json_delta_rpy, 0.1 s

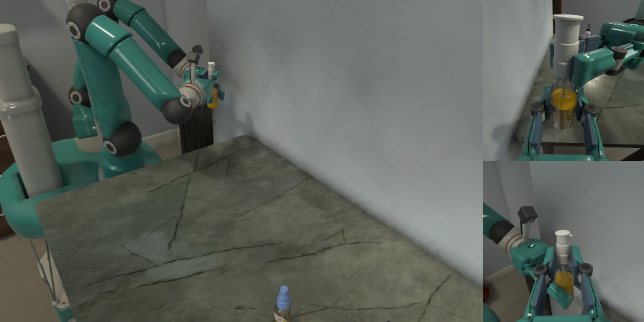R 321 -276 223, 77 63 2, 63 -77 0, 21. L 328 -282 162, 0 -98 -21, -100 0 1, 31. Camera -212 -1211 595, 48 70 -52, 82 -57 0

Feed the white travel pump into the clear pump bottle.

{"right": {"position": {"x": -0.7, "y": -0.2, "z": -0.8}, "grip": 0.13}, "left": {"grip": 0.22}}
